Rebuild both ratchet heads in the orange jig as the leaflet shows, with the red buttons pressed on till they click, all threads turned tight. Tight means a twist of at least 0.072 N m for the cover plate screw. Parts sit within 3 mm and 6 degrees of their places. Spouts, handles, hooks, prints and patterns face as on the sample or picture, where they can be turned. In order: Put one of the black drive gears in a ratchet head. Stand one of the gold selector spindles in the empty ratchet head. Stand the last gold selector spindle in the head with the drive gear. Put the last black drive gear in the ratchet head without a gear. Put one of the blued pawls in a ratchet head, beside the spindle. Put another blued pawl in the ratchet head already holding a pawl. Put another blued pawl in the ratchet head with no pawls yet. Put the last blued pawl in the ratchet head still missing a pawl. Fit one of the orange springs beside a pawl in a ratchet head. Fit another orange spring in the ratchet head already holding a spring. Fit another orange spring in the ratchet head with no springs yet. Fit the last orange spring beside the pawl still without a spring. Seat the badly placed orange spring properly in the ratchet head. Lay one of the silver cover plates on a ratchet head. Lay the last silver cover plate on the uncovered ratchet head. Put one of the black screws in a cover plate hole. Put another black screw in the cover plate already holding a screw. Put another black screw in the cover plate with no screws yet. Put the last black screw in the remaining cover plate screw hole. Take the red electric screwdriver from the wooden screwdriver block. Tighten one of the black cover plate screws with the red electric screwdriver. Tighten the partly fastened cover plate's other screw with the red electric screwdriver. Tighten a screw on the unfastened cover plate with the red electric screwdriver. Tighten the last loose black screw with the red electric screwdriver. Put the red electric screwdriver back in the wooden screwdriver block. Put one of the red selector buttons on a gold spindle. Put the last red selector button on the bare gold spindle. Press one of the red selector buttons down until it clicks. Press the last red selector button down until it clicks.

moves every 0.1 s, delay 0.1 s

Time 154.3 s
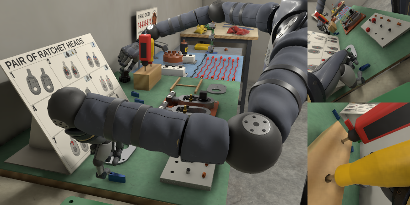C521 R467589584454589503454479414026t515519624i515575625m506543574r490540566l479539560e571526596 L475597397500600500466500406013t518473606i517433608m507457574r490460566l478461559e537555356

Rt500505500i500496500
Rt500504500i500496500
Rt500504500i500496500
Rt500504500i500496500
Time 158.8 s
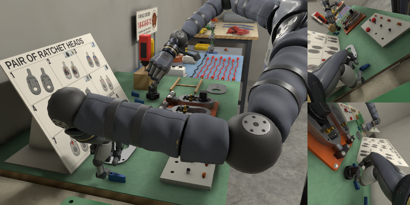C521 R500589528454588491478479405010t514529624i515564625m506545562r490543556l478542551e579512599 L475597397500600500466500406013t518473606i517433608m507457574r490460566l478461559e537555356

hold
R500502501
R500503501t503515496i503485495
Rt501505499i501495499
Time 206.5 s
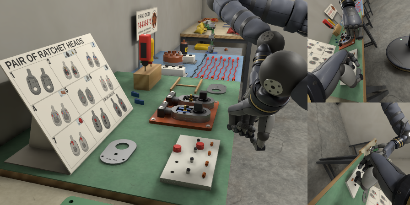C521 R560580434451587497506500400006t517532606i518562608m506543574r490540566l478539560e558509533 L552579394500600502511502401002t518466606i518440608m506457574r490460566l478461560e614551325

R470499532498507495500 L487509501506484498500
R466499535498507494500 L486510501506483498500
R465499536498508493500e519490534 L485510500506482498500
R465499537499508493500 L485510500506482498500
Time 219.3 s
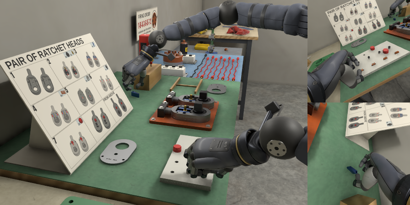C521 R479596538482597518430500429013t517527607i517566608m507544574r490540566l479539560e575525567 L527595396492592538591523466004t518467606i518439608m506457574r490460566l478461560e621560326

R500503500500499500500
R500505499
R499508500
R499511501
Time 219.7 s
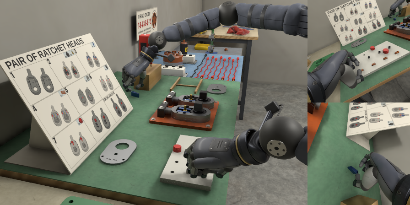C521 R478598538481597518430500428013t517527607i517566608m507544574r490540566l479539560e575526567 L527596396492592538591523466004t518467606i518439608m506457574r490460566l478461560e621560326

R499510502
R499506501
R499503501
R500501500
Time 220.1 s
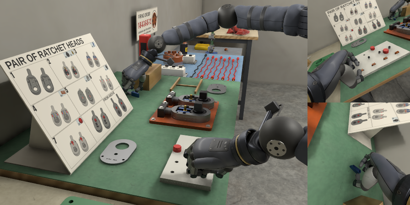C521 R478602539481597518430500428013t517527607i517566608m507544574r490540566l479539560e574528566 L527596396492592538591523466004t518467606i518439608m506457574r490460566l478461560e621560326

hold
Rt500504500i500496500
Rt501505500i501495500
Ri501495500
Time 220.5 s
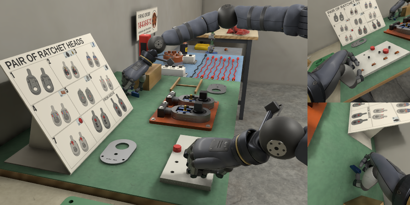C521 R478602539481597518430500428008t518531607i518563608m507544574r490540566l479539560e574528566 L527596396492592538591523466004t518467606i518439608m506457574r490460566l478461560e621560326

Rt500503500i501495500
Ri501495500
Ri500495500
Rt500502500i500495500
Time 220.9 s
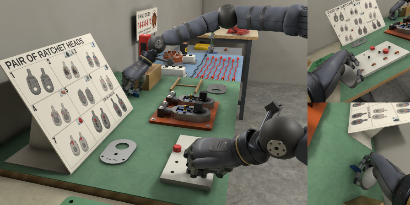C521 R478602538481597518430500428003t517533607i518558608m507544574r490540566l479539560e574528566 L527596396492592538591523466004t518467606i518439608m506457574r490460566l478461560e621560326

Rt500500499i500499499
Rt501503497i501497497m500499498r500500498l500500498
R500500500t501506496i501494496m500500497r500500497l501500497
Rt501507496i501493496m500500497
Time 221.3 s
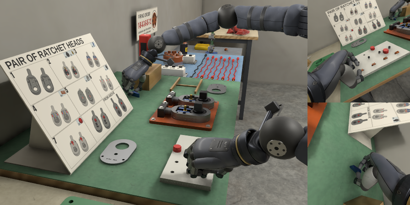C521 R478602539482597518430500428002t518533606i519557608m507544572r490540565l479539558e574528566 L527596396492592538591523466004t518467606i518439608m506457574r490460566l478461560e621560326

Rt500507497i501492496m500500497r500500497l501501497
Rt500506498m500500497r500500497
R501497499t500503499i501495498m500500497r500500497l500500498
R503493498500499500500m500500497r500500497l500500498
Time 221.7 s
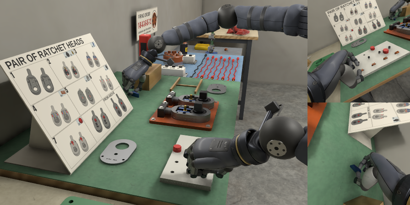C521 R478601538481597518431500428002t518534606i518557608m507544568r490540561l479540555e574528566 L527596396492592538591523466004t518467606i518439608m506457574r490460566l478461560e621560326

R511485495500497500500m500500497l500500498
R520478491500495500500m500500497r500501498l500501498
R528472486500493500500
R533468483500491500500e522481518
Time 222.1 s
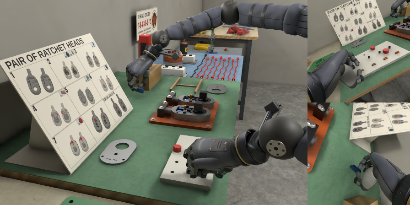C521 R487591534480596517437500422002t518534606i519557608m507544565r491541559l479540553e580523572 L527596396492592538591523466004t518467606i518439608m506457574r490460566l478461560e621560326

R535466482500491500500r499501499l500501500e523481517
R535467482500491500500t499504498i501494497m500501499l500501499e523486516
R537470481500490499500r500501498e521491514
R539475480500490499500t500505497i502493496m500501499r500501498e521493513
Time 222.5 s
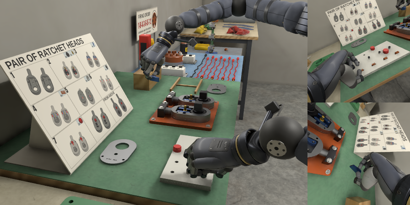C521 R503578525477596514449500414002t517534606i518557608m507545564r490542557l478541552e590516579 L527596396492592538591523466004t518467606i518439608m506457574r490460566l478461560e621560326

R541489479500489499500t501506497i502492495m500500499l500500499e520498512
R542504479499489499500t501507497r500501499e518504511
R539518480499490499500m500500499e514509509
R536527481500490499500e509509506
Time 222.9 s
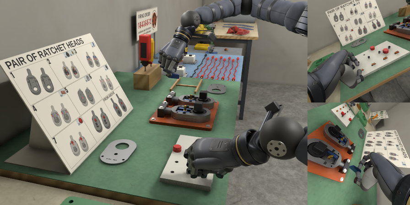C521 R518579518476596510461500408002t518534606i519557608m507545563r490543556l478541551e598517584 L527596396492592538591523466004t518467606i518439608m506457574r490460566l478461560e621560326

R532531483500491499500e507508505
R526528486500493500500e504507503
R516520492500496500500
R508512496
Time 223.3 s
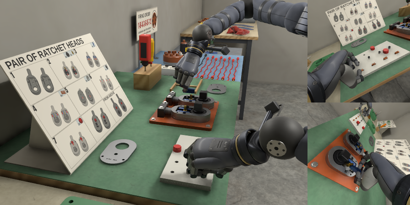C521 R529591512475596508470500404002t518534606i519557608m507545563r490543556l478541551e599520585 L527596396492592538591523466004t518467606i518439608m506457574r490460566l478461560e621560326

R503506499
hold
hold
hold
R500499500498501500500
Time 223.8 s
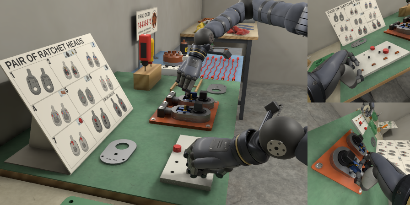C521 R530592511475596508470500404002t518534606i519557608m507545563r490543556l478541551e599521585 L527596396492592538591523466004t518467606i518439608m506457574r490460566l478461560e621560326

R500500500497502500500
R500500500497502500500
R500500500497502500500
hold
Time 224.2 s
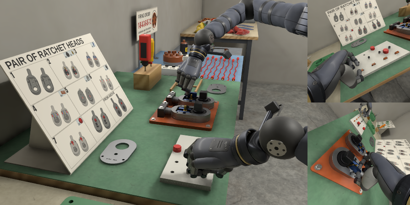C521 R530592511475597504468496405002t518534606i519557608m507545563r490543556l478541551e601522586 L527596396492592538591523466004t518467606i518439608m506457574r490460566l478461560e621560326

R500501500
R500503500
R500505500
R500504500
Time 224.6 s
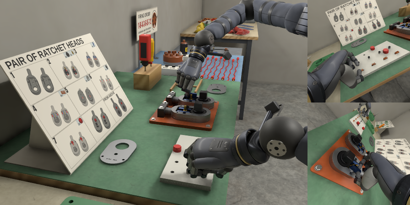C521 R530593511475597504467496406002t518534606i519557608m507545563r490543556l478541551e600522586 L527596396492592538591523466004t518467606i518439608m506457574r490460566l478461560e621560326

R501503500
hold
hold
hold
Rt500503498i500495497
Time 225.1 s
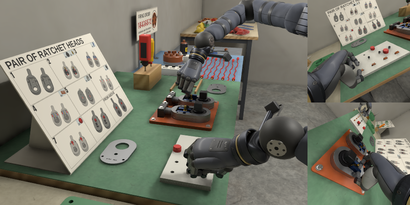C521 R530594511475597504467496406002t518534606i519557608m507545563r490543556l478541551e600522585 L527596396492592538591523466004t518467606i518439608m506457574r490460566l478461560e621560326

Rt499500500i500499500
Rt500498500i500502500
Rt500496501i500503500
Rt500496500i500504500
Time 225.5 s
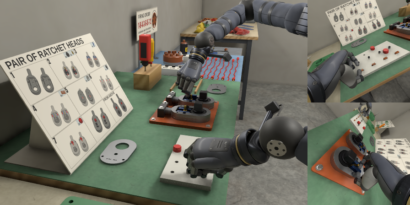C521 R530594511475597504467496406005t517532607i519559608m507545563r490543556l478541551e600522586 L527596396492592538591523466004t518467606i518439608m506457574r490460566l478461560e621560326

Rt500498500i500504500m500499502r500499501l500499501
Rt500501499i499503499m500499505r500498504l501498503
Rm500498507r500499504l501498505
Rm500499507r500499507l500500504
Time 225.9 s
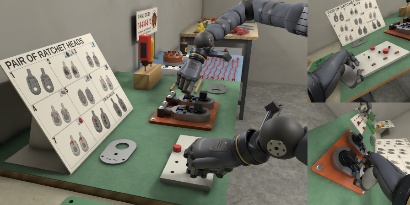C521 R530594511475597504467496406008t517531606i518563608m507543567r490541559l479539554e600522586 L527596396492592538591523466004t518467606i518439608m506457574r490460566l478461560e621560326

Rm500500506l500500503
R500498500r500499505
R500496500r500500502l500500502
R500494500m499500501
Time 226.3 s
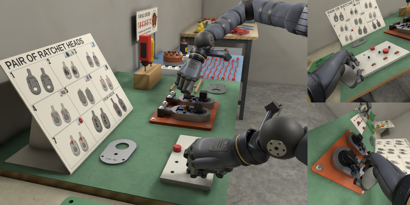C521 R530593511475597504467496406007t517531606i518563608m507543573r490540565l478540558e601522586 L527596396492592538591523466004t518467606i518439608m506457574r490460566l478461560e621560326

R500493499r500500501l500500502
R500494499
hold
hold
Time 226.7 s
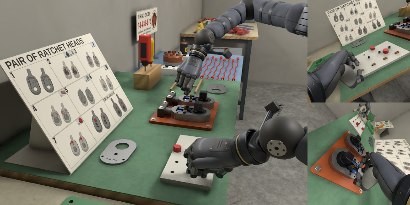C521 R530591511475597504467496406007t517531606i518563608m506543574r490540566l478540559e601522586 L527596396492592538591523466004t518467606i518439608m506457574r490460566l478461560e621560326

Rt500504500i500496500
Rt500505500i500495500
hold
Ri500496500
hold
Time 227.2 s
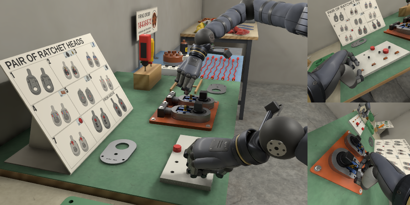C521 R530591511475597504467496406000t518536606i518559608m506543574r490540566l478540559e601522586 L527596396492592538591523466004t518467606i518439608m506457574r490460566l478461560e621560326

Rt500501500
Rt500498500
Rt500500499i500497498r500500499l501500500
Rt500501500i500499500r499500500
Ri500498499
R500501500t501504498i501496498m500500498r500500498l500500498
R499503501t500499500i500499500m500500501r501500500l500499500
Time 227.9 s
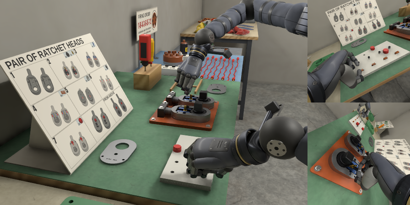C521 R530592511475597504467496406000t518538606i519555607m506543573r490540566l479540559e601522586 L527596396492592538591523466004t518467606i518439608m506457574r490460566l478461560e621560326

R499505501t500502499i500497499m500501500r500500499
R499506500t499499502i499502502m500501502r500500501
R499506500t500500501i500502501l500500501
R500501500
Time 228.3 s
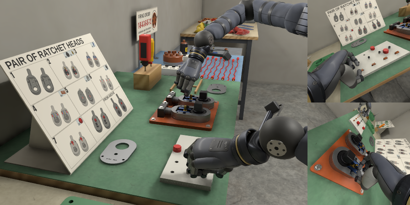C521 R529594511475597504467496406000t517538606i519556608m506544574r490540566l479539559e600522585 L527596396492592538591523466004t518467606i518439608m506457574r490460566l478461560e621560326

R501496500
R501493500
R501493500
hold
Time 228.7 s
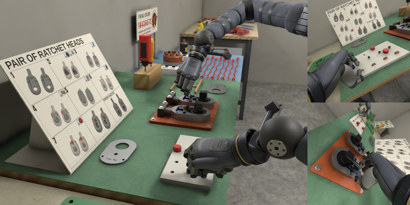C521 R529592511475597504467496406000t518538606i519556608m506544574r490540566l478539560e601522586 L527596396492592538591523466004t518467606i518439608m506457574r490460566l478461560e621560326

hold
hold
L500502500500498500500
L500504501500495500500
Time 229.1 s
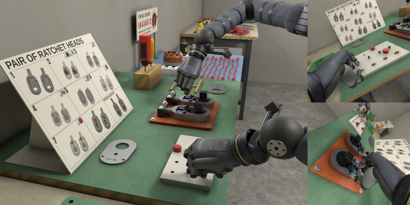C521 R529592511475597504467496406000t518538606i519556608m506544574r490540566l478539560e601522586 L527596396491592538592523467004t518467606i518439608m506457574r490460566l478461560e621560326

L501507503500495500500e501500500
L502509504500497500500
L501509502
L501506501
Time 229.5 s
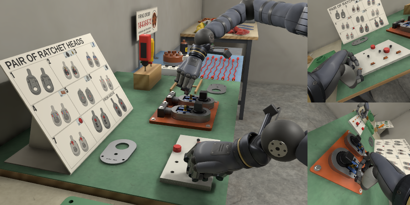C521 R529592511475597504467496406000t518538606i519556608m506544574r490540566l478539560e601522586 L528599397489592538593522471004t518467606i518439608m506457574r490460566l478461560e621561326

L500503500
Lt500500501
Lt499497501i500504500
Lt500496501
Li501505500
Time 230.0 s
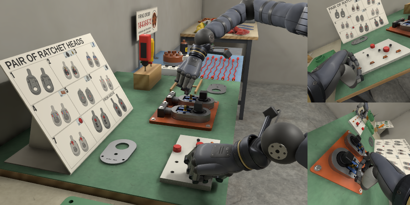C521 R530592511475597504467496406000t518538606i519556608m506544574r490540566l478539560e601522586 L528600397489592538593522471001t518465606i518441608m506457574r490460566l478461560e622561326

Li501505500
Li501505500
Lt500503500i500501499
Lt500500498i500503497m500500498r500500498l501500498
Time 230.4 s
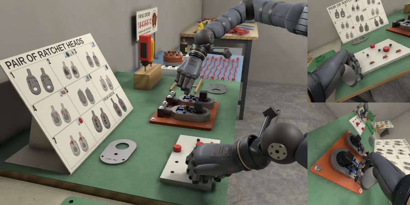C521 R530592511475597504467496406000t518538606i519556608m506544574r490540566l478539560e601522586 L528600397489592538593522471000t518463606i519444609m506457574r490460566l478461560e622561326

Lm500500497r500500497l501500497
Lt500497499i501503498m500500497
Lt500498500i501503499m500500497r500500497l500500497
Li500502500m500500497r500500497
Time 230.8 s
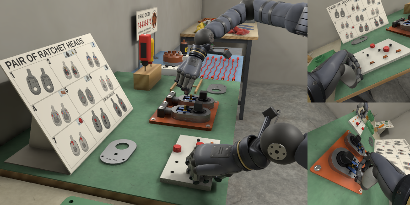C521 R530592511475597504467496406000t518538606i519556608m506544574r490540566l478539560e601522586 L528600397490592538593522471000t518464605i519445607m506457571r490460563l479461557e621561326

Lt500499500m500500497r500499498l500499498
Lm500499498
L500499500t500498500
L500498501
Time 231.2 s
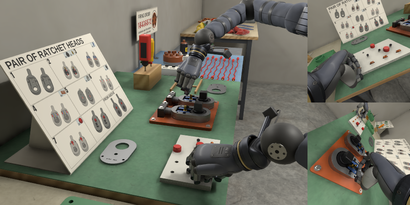C521 R530592511475597504467496406000t518538606i519556608m506544574r490540566l478539560e601522586 L528600397490592537593522471000t518464606i519445608m506456568r490459561l479460555e622561326

L500495503
L500492507
L499490518499499499500
L498488530499500498500
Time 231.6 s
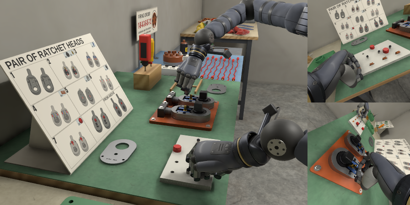C521 R530592511475597504467496406000t518538606i519556608m506544574r490540566l478539560e601522586 L528598399490592537593522471000t518463606i519445608m506456568r490459561l479460555e619562327

R500500500 L497486540499500497500
L497485547499500496500
L497486550500500497500
L497488549500500497500
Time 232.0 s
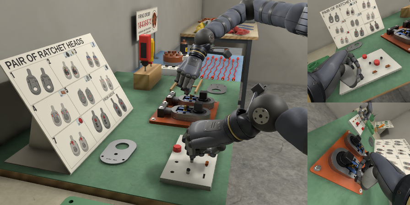C521 R530592511475597504467496406000t518538606i519556608m506544574r490540566l478539560e601522586 L527592417494593536594517471000t518463606i519445608m506456568r490459561l479460555e606569337

L498492549499500497500
L498495550499500497500
L498498550499500496500
L497500549499500496500
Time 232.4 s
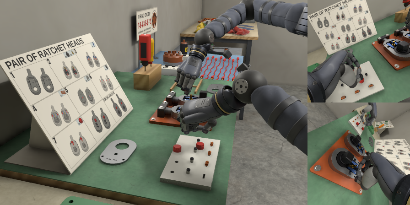C521 R530592511475597504467496406000t518538606i519556608m506544574r490540566l478539560e601522586 L526589441499594535595511471000t518463606i519445608m506456568r490459561l479460555e592574353

L497501549499500497500
L497501549500500497500e476501540
L497502549500500497500
L498505547499500497500
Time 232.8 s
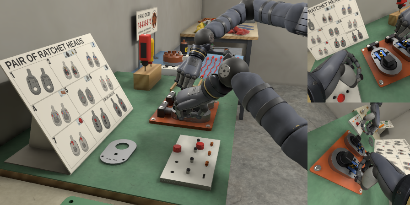C521 R529591511475597504467496406000t518538606i519556608m506544574r490540566l478539560e601522586 L524589459504594535595507471000t518463606i519445608m506456568r490459561l479460555e581575371

L499506539499500498500
L499506528500500499500
L499505515
L500505506500500500500
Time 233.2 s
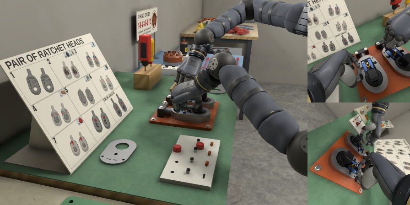C521 R530592511475597504467496406000t518538606i519556608m506544574r490540566l478539560e601522586 L524592475507594534596504471000t518463606i519445608m506456568r490459561l479460555e578576383

hold
hold
hold
L500501499
hold
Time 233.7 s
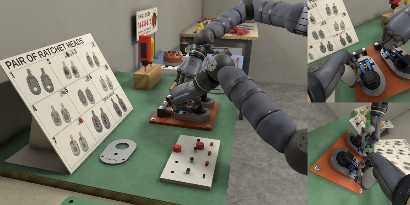C521 R530592511475597504467496406000t518538606i519556608m506544574r490540566l478539560e601522586 L524593475507594533596504471000t518463606i519445608m506456568r490459561l479460555e578576383

L501503499
L501504499
L500504499
hold
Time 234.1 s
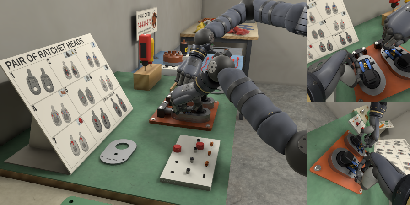C521 R530592511475597504467496406000t518538606i519556608m506544574r490540566l478539560e601522586 L524594475507594533596504471000t518463606i519445608m506456568r490459561l479460555e578577383

L500501499
L500501499
L500500499
hold
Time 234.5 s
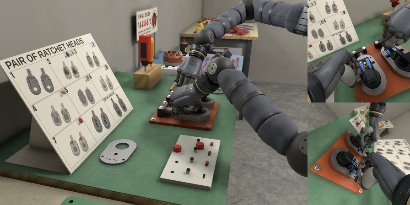C521 R530592511475597504467496406000t518538606i519556608m506544574r490540566l478539560e601522586 L524595475507594533596504471000t518463606i519445608m506456568r490459561l479460555e579577382

Li501503498
hold
Li500502499
Lt500499500i500501500
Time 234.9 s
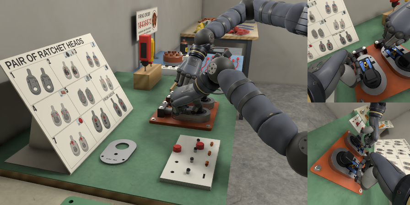C521 R530592511475597504467496406000t518538606i519556608m506544574r490540566l478539560e601522586 L524595475507594533596504471000t518463606i519445608m506456568r490459561l479460555e579577382

Lt500501500i500499500
Lt500502500i500498500
Lt500504500i499496500
Lt500505501i499496500
